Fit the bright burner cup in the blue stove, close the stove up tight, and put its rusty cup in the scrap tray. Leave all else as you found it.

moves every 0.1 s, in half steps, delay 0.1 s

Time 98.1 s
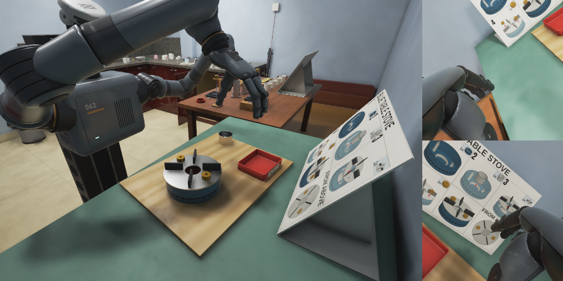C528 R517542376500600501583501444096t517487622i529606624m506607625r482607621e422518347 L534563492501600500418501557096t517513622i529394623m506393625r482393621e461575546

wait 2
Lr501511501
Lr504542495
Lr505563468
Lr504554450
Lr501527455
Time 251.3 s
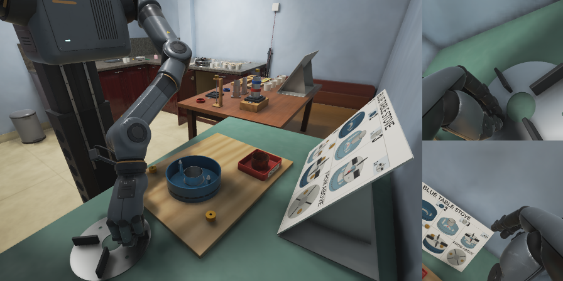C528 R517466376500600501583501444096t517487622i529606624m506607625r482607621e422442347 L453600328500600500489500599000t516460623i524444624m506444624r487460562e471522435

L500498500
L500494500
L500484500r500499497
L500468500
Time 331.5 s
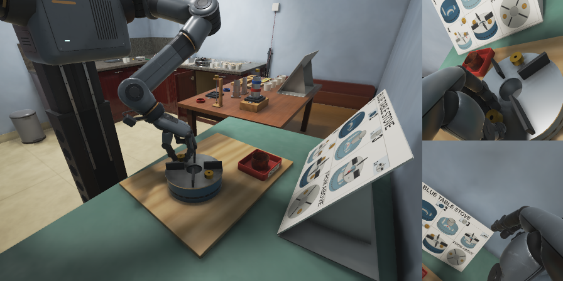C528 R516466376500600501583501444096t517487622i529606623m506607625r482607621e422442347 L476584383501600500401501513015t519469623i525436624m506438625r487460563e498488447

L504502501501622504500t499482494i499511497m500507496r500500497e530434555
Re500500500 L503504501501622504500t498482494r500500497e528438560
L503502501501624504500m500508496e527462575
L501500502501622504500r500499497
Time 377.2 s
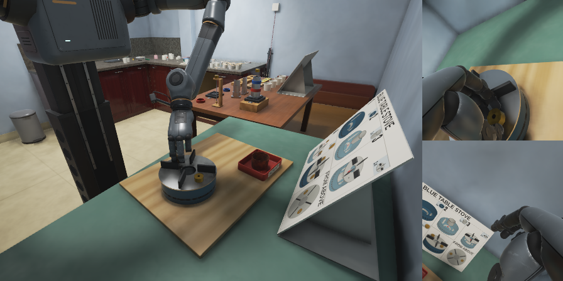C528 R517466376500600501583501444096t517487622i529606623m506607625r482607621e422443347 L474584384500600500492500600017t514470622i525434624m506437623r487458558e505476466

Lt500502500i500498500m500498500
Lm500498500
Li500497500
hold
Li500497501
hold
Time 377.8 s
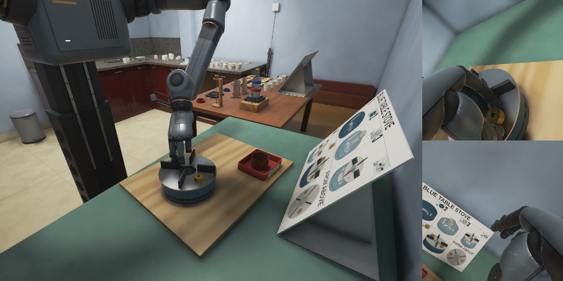C528 R517466376500600501583501444096t517487622i529606623m506607625r482607621e422443347 L474585384500600500493500600021t514471622i525432624m506435623r487458558e505476466

L499500498
L499494498
L499484498e500476494
L500468500
L498456501t501501501m500499501r500500501
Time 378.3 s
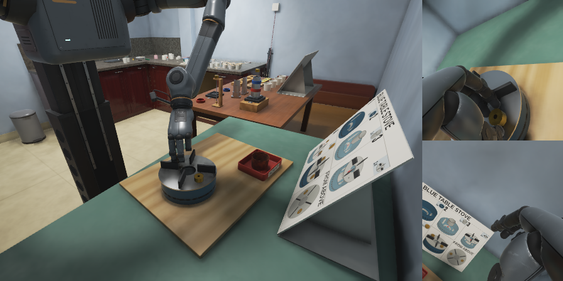C528 R517466376500600501583501444096t517487622i529606623m506607625r482607621e422442347 L474582384500600500493500600022t514471622i526430625m506435623r487458558e505474465

L496448508500494500500t502502501i500501500m500498501r500501505
L493442517500488500500t502505501i500499500m500495502r500501505
L487440530500478500500t502511501i501493500m500489501r500501506
L483440540500470500500t501516501i501487500m500485501r500501504e497460539
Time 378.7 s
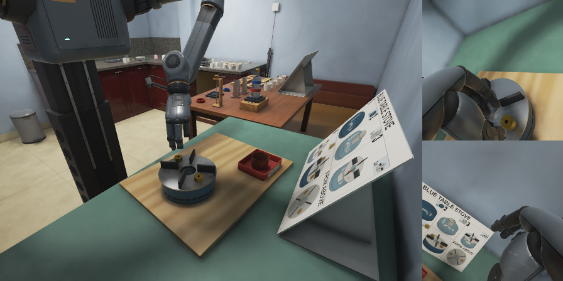C528 R517466376500600501583501444096t517487622i529606623m506607625r482607621e422442346 L472569388500600499484500599030t516476623i526429625m506430624r487459563e504462469

L478444546502466499500t500515500i501486500m500485500e495472538
L478450544502468499500t500510500i501491500r500500502e494474532
L484462533500476500500e495478521
L490476520500484500500
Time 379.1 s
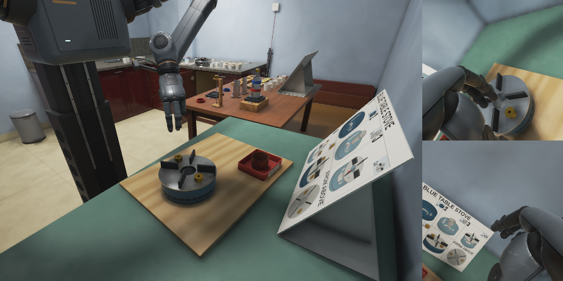C528 R517466376500600501583501444096t517487622i529606623m506607625r482607621e422442347 L468558397500600499463500593059t517491624i527416625m506415624r487460566e503456477

L495490510
L499498503502498499500
hold
hold
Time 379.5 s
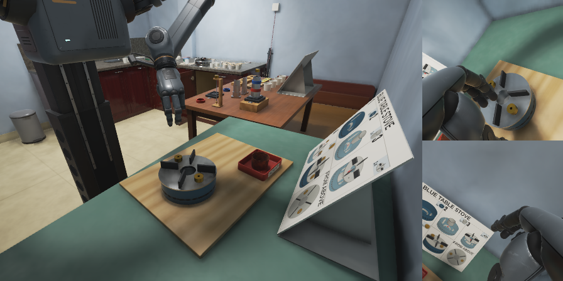C528 R517466376500600501583501444096t517487622i529606623m506607625r482607621e422442347 L468557398500600500459500591060t517491624i527415625m506415624r487460567e503455477

hold
hold
hold
hold
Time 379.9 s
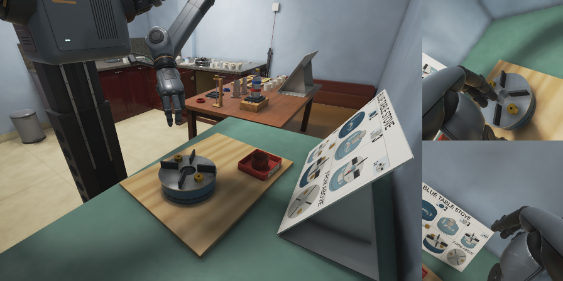C528 R517466376500600501583501444096t517487622i529606623m506607625r482607621e422442347 L468557398500600500459500591060t517491624i527415625m506415624r487460567e503455477

hold
hold
hold
hold
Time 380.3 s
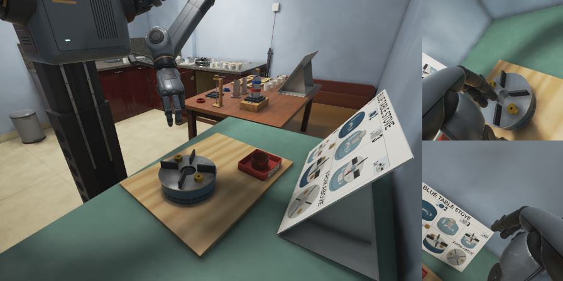C528 R517466376500600501583501444096t517487622i529606623m506607625r482607621e422442347 L468557398500600500459500591060t517491624i527415625m506415624r487460567e503455477

done
